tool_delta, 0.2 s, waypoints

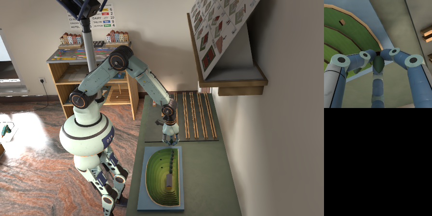R -2 997 1071, 0 100 1, 88 0 47, 9, tips 0 -12 146, 11 7 146, -11 6 146. Base. Camera 1909, -3 57 82, 100 6 0

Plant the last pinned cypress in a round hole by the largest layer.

R490497506500499500491t500504498i493497496m508497496
